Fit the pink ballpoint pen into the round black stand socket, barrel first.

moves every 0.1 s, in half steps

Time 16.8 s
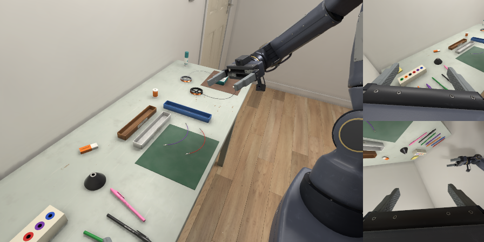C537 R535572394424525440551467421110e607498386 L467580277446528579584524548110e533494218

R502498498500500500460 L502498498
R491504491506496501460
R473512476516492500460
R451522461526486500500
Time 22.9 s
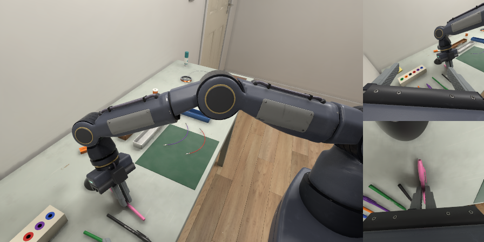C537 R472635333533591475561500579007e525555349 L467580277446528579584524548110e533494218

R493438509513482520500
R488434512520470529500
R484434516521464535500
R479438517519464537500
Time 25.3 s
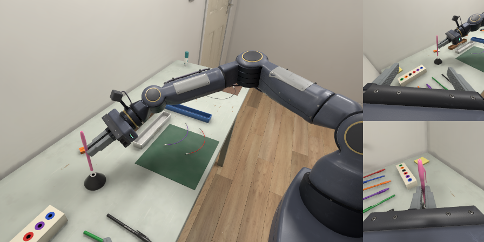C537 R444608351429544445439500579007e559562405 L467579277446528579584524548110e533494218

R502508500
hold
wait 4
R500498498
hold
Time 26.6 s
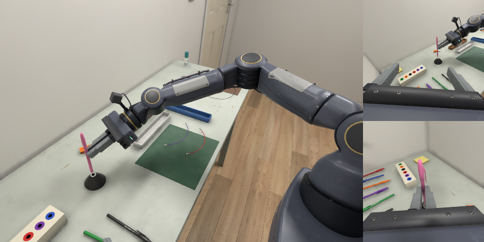C537 R444609351429544445439500579007e558563405 L467579277446528579584524548110e533494218

R502508500
R502508498
R502508500502500498500
R502508500
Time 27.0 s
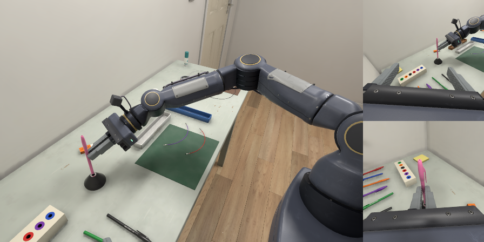C537 R444611351429545446439500579007e558564405 L467579277446528579584524548110e533494218

R502508500500500500500
R502510500
R502508500
R502508498
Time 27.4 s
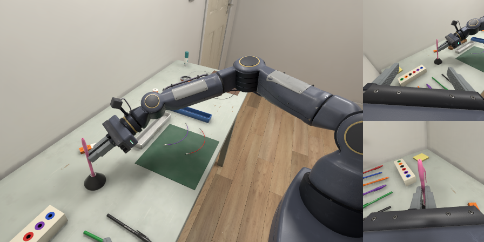C537 R444614351429545446439500579007e558566405 L467579277446528579584524548110e533494218

R502510500
R502510500
R502508500
R502506500
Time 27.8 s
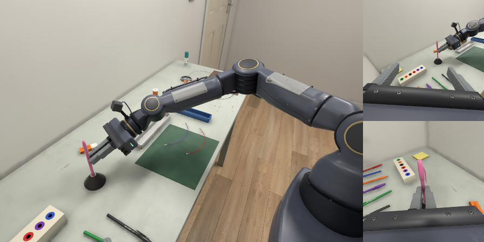C537 R444616351429545446439500579007e558568405 L467579277446528579584524548110e533494218

R502508500
R502508498
R502508498
R502508500
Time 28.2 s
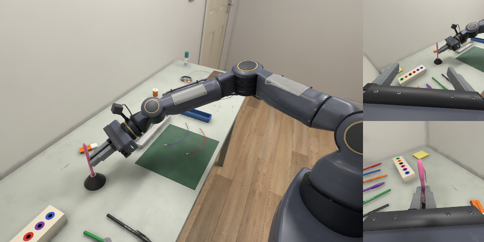C537 R444618351429545446439500579007e558569405 L467579277446528579584524548110e533494218

R502510500
R502508500
R502508500
R502508500
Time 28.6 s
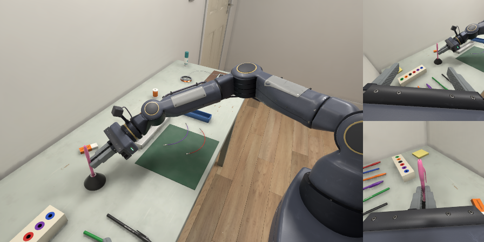C537 R444620351429545446439500579007e558571404 L467579277446528579584524548110e533494218

R502510498
hold
R502498500
hold
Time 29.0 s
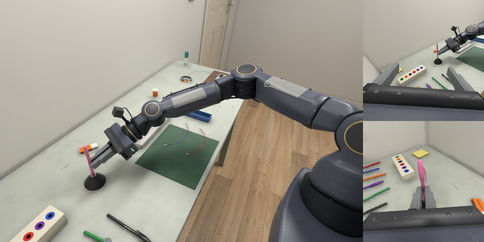C537 R444621351429544446439500579007e558572405 L467580277446528579584524548110e533494218

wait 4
R502498498500500500525
hold
hold
hold
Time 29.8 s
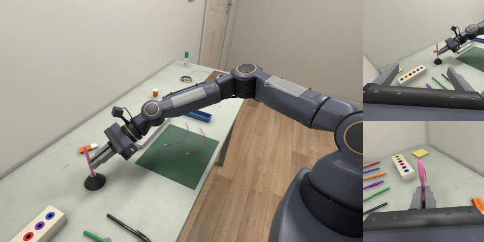C537 R444621351429545446439500579007e558572404 L467579277446528579584524548110e533494218

hold
hold
R504498501500500500528
R511494508
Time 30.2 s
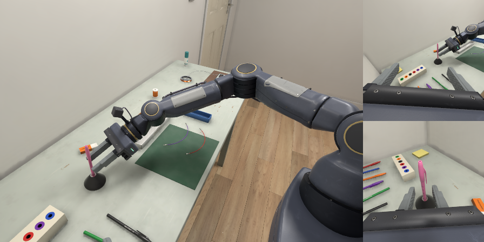C537 R444621351429545446439500579046e558571404 L467579277446528579584524548110e533494218

R522486515
R537472526
R549458536
R555450540
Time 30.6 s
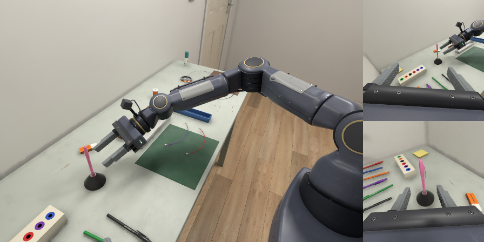C537 R451615356429545446439500580060e565567410 L467579277446528580584524548110e533494218

R553446538
R544450533
R533458523
R519472511
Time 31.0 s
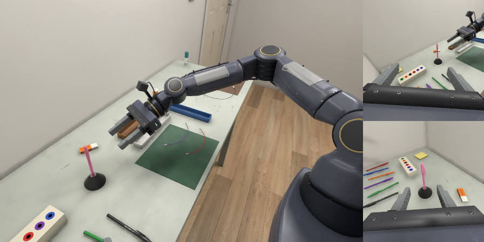C537 R460605363429545446439500580060e575559414 L467579277446528579584524548110e533494218

R508488503
hold
hold
hold
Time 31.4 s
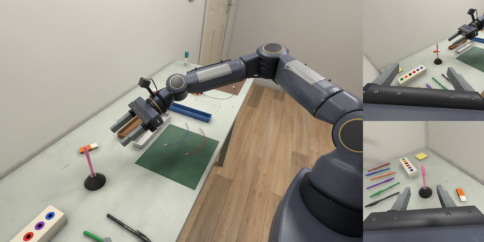C537 R461604364429545446439500579060e576558415 L467579277446528579584524548110e533494218

hold
hold
hold
hold
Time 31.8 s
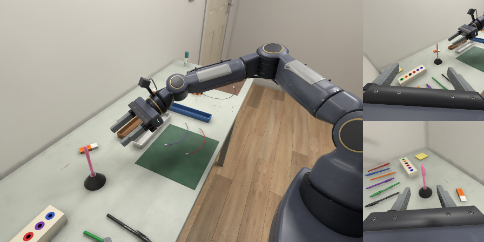C537 R461604364429545446439500579060e576558415 L467579277446528579584524548110e533494218

done
